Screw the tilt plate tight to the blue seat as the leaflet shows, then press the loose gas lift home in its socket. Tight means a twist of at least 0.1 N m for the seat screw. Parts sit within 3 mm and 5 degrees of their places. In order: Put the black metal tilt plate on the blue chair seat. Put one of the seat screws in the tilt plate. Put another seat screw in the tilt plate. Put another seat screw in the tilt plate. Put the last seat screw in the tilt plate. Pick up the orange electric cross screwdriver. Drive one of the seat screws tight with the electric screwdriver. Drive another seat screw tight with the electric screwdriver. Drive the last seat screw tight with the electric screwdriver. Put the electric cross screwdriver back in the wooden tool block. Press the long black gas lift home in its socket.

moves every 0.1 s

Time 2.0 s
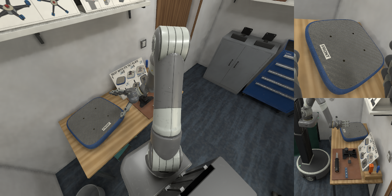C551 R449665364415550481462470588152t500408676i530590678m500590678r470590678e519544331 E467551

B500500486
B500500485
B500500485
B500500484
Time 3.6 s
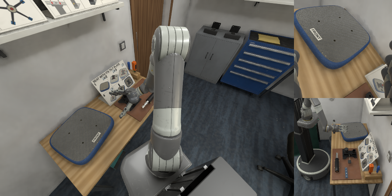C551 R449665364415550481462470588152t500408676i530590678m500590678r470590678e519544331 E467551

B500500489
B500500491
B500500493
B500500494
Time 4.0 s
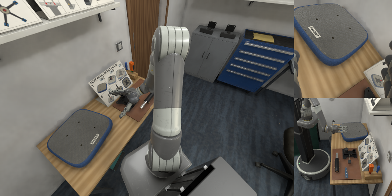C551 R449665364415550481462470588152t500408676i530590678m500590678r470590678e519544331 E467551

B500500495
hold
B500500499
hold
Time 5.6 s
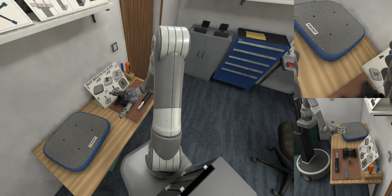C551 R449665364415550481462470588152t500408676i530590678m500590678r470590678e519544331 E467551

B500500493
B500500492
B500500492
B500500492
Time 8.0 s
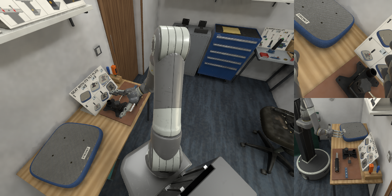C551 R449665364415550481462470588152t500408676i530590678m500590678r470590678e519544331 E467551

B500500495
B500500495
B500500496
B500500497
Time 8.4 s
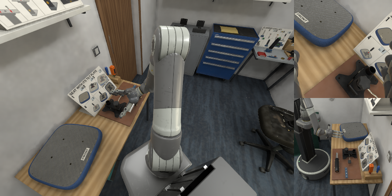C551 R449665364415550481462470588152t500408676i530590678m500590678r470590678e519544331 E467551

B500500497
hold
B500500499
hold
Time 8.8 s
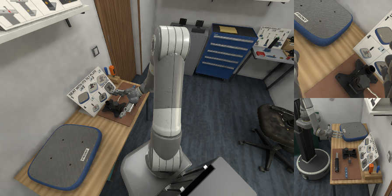C551 R449665364415550481462470588152t500408676i530590678m500590678r470590678e519544331 E467551

B500500499
hold
B500500497
B500500495
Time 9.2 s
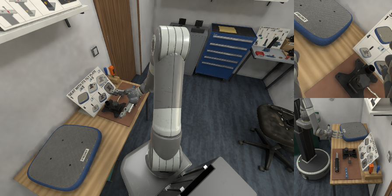C551 R449665364415550481462470588152t500408676i530590678m500590678r470590678e519544331 E467551

B500500493
B500500492
B500500490
B500500488
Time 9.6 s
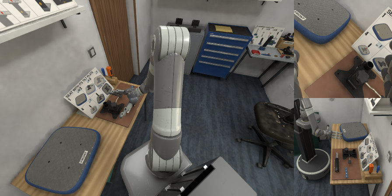C551 R449665364415550481462470588152t500408676i530590678m500590678r470590678e519544331 E467551

B500500487
B500500486
B500500484
B500500483
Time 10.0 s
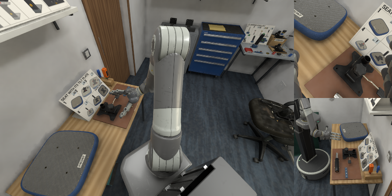C551 R449665364415550481462470588152t500408676i530590678m500590678r470590678e519544331 E467551

B500500483
B500500484
B500500484
B500500483
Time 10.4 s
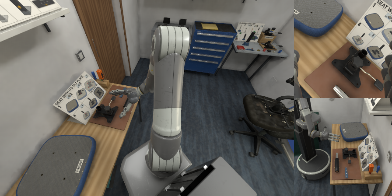C551 R449665364415550481462470588152t500408676i530590678m500590678r470590678e519544331 E467551

B500500483
B500500484
B500500486
B500500487
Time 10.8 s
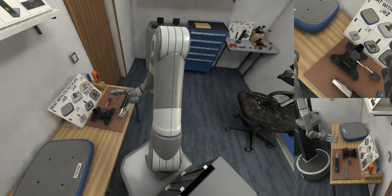C551 R449665364415550481462470588152t500408676i530590678m500590678r470590678e519544331 E467551

B500500488
B500500489
B500500491
B500500492
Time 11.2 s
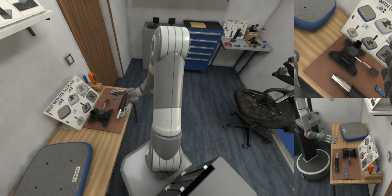C551 R449665364415550481462470588152t500408676i530590678m500590678r470590678e519544331 E467551

B500500494
B500500497
hold
B500500499
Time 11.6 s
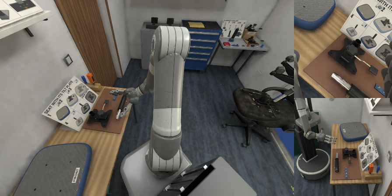C551 R449665364415550481462470588152t500408676i530590678m500590678r470590678e519544331 E467551

hold
B500500499
B500500498
B500500497
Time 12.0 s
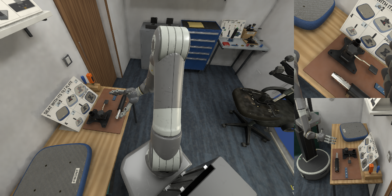C551 R449665364415550481462470588152t500408676i530590678m500590678r470590678e519544331 E467551

B500500497
B500500497
B500500496
B500500495
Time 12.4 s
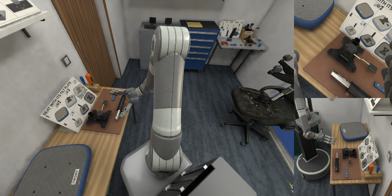C551 R449665364415550481462470588152t500408676i530590678m500590678r470590678e519544331 E467551

B500500494
B500500494
B500500494
B500500494
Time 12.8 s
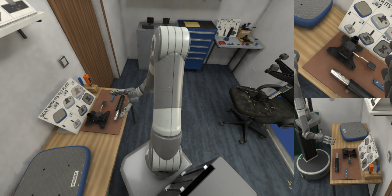C551 R449665364415550481462470588152t500408676i530590678m500590678r470590678e519544331 E467551

B500500493
B500500492
B500500492
B500500492
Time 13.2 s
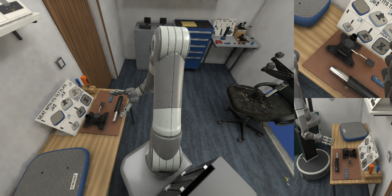C551 R449665364415550481462470588152t500408676i530590678m500590678r470590678e519544331 E467551

B500500492
B500500492
B500500492
B500500491
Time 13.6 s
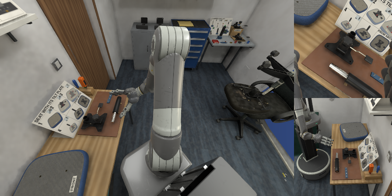C551 R449665364415550481462470588152t500408676i530590678m500590678r470590678e519544331 E467551

B500500491
B500500491
B500500491
B500500491
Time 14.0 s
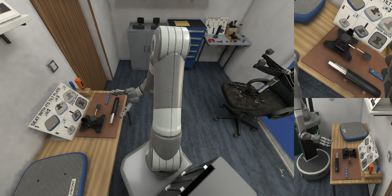C551 R449665364415550481462470588152t500408676i530590678m500590678r470590678e519544331 E467551

B500500492
B500500492
B500500492
B500500491
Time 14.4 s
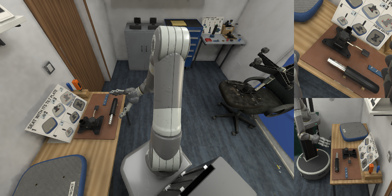C551 R449665364415550481462470588152t500408676i530590678m500590678r470590678e519544331 E467551

B500500492
B500500492
B500500493
B500500493
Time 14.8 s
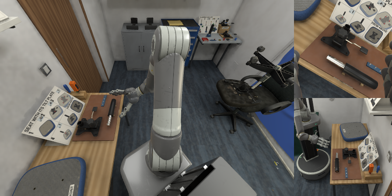C551 R449665364415550481462470588152t500408676i530590678m500590678r470590678e519544331 E467551

B500500493
B500500493
B500500494
B500500495
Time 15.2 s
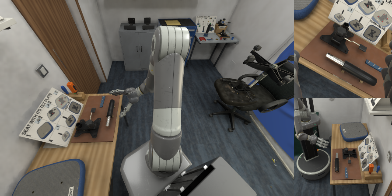C551 R449665364415550481462470588152t500408676i530590678m500590678r470590678e519544331 E467551

B500500495
B500500496
B500500496
B500500497
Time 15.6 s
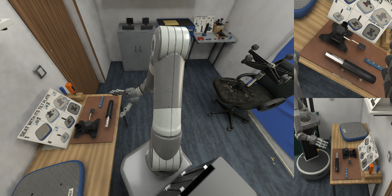C551 R449665364415550481462470588152t500408676i530590678m500590678r470590678e519544331 E467551

B500500497
hold
B500500498
hold
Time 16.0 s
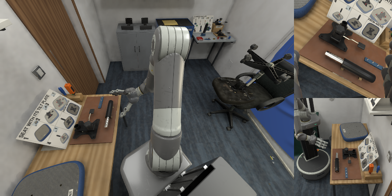C551 R449665364415550481462470588152t500408676i530590678m500590678r470590678e519544331 E467551

B500500499
B500500490
B500500474
R502500501 B500500459
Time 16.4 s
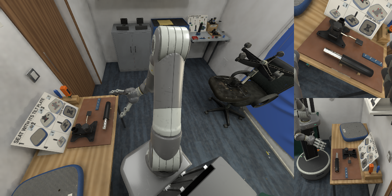C551 R450665364415550481462470587152t500408676i530590678m500590678r470590678e518544331 E467551

B500500455
B500500462
B500500480
B505500495
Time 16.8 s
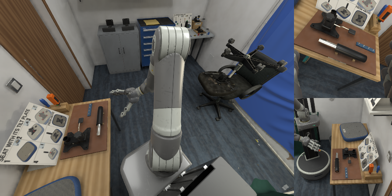C551 R450665364415550481462470588152t500408676i530590678m500590678r470590678e519545331 E467551

R498500499 B517500501
B532500501
B544500500
B552500500
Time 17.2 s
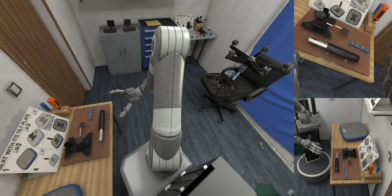C551 R449665364415550481462470588152t500408676i530590678m500590678r470590678e521544328 E467551

B556500500
B554500500
B548500500
R501499499 B537500500
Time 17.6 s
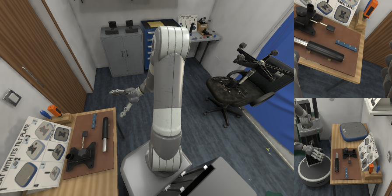C551 R450665364415550480462470588152t500408676i530590678m500590678r470590678e521544328 E467551

B524500500
B510500501
B501500508
B499500519
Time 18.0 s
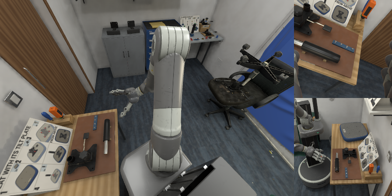C551 R449665364415550481462470587152t500408676i530590678m500590678r470590678e519544331 E467551

B500500532
R498501500 B500500543
B500500553
B499500562
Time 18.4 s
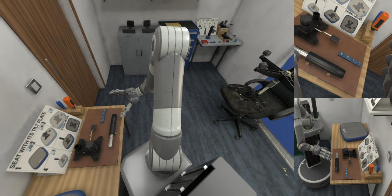C551 R449665364415550481462470587152t500408676i530590678m500590678r470590678e521544331 E467551

B499500568
R499500500 B500500572
B500500575
B500500575
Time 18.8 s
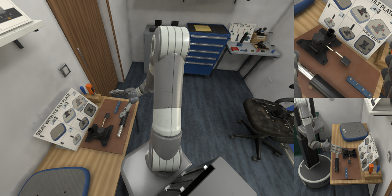C551 R449665364415550481462470587152t500408676i530590678m500590678r470590678e521544331 E467551

R500499499 B500500572
B500500568
B500500562
B500500553
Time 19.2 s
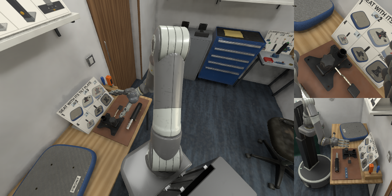C551 R449665364415550481462470587152t500408676i530590678m500590678r470590678e520544331 E467551

R501500501 B500500542
B500500531
B500500519
R501500500
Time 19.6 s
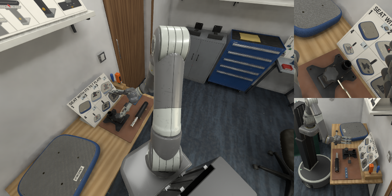C551 R449665364415550481462470587152t500408676i530590678m500590678r470590678e519544331 E467551

hold
hold
hold
hold
E510502
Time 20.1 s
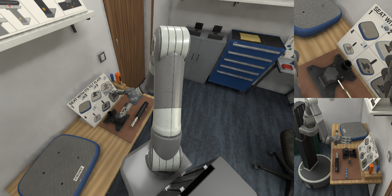C551 R449665364415550481462470588152t500408676i530590678m500590678r470590678e519544331 E467551

E535506
E568512
E597517
E611519
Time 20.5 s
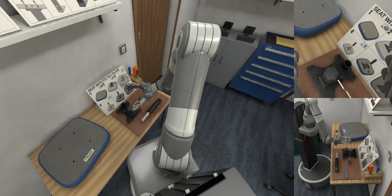C554 R483664373413550501484470594152t500408676i530590678m500590678r470590678e543543324 E481553

E606519
E583515
E549509
hold
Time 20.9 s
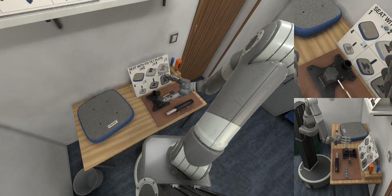C558 R541663370420550534521470593152t500408676i530590678m500590678r470590678e577542302 E504557

hold
hold
hold
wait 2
R500502501500499498500t500506500i500494500m500494500r500494500
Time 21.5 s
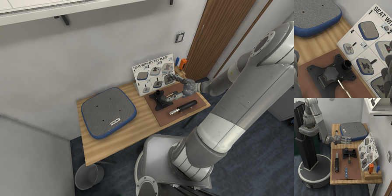C558 R544662369421550536524470592152t500408676i530590678m500590678r470590678e579542300 E505557

R501505502499499496500t500512500i500488500m500488500r500488500
R502509503498498493500i500489500m500489500r500489500
R503513503498496490500t500509499i500490499m500490499r500490499
R504517504498495488500t500508499i500490499m500490499r500490499
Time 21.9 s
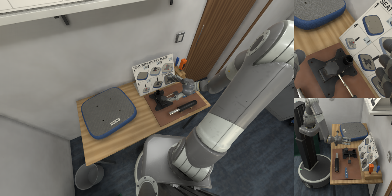C558 R545667370425558532517470594134t500420676i530577678m500577678r470577678e576541301 E505557

R505520506497495486500t500507500i500489500m500489500r500489500
R505521506497495485500t500507500i500488500m500488500r500488500
R504520506497495485500t500507500i500487500m500487500r500487500
R503522505497496486500t500507500i500488500m500488500r500488500
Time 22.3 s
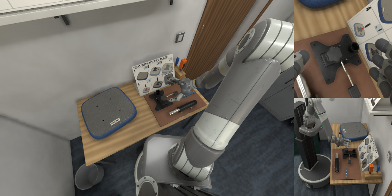C558 R548676372437574524503472596111t500428676i530562678m500562678r470562678e571542306 E505557

R503525504498497488500t500508499i500488500m500488500r500488500
R502525503499498492500t500509499i500488500m500488500r500488500
R502524501500499496500t500510500i500495500m500495500r500495500
R501518500500500498500t500511500i500495500m500495500r500495500
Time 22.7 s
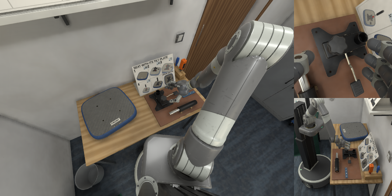C558 R549687373445581520496474596089t500437676i530549678m500549678r470549678e570546312 E505557

R500511500t500511500
R499505500t500511500
Rt500502500i500497500m500497500r500497500
Rt500511499i500492499m500492499r500492499
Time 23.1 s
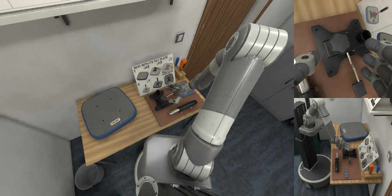C558 R549691373446582520496474596076t500448676i530547678m500547678r470547678e571548313 E505557

Rt500502500i500499500m500499500r500499500
Rt500512499i500496500m500496500r500496500
R497503500t500499500i500504500m500504500r500504500
R493507500t500499500i500503500m500503500r500503500
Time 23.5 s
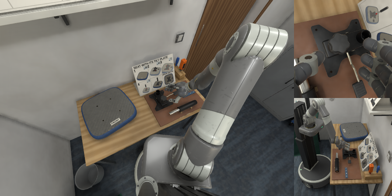C558 R548691373446582520496474596065t500455675i530543678m500543678r470543678e571548314 E505557

R487513501500501500500
R483518501500502500500
R483521500
R486522500500501500500
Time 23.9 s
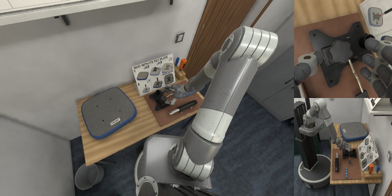C558 R542698374446582521498474597071t500452676i530546678m500546678r470546678e572552318 E505557

R492521500
R497520500
R500518500
R500515500
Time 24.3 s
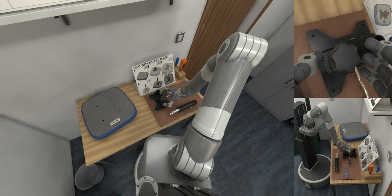C558 R540708374446582521498474597071t500452676i530546678m500546678r470546678e575559323 E505557

R500511500
R500506500
R501502500
hold
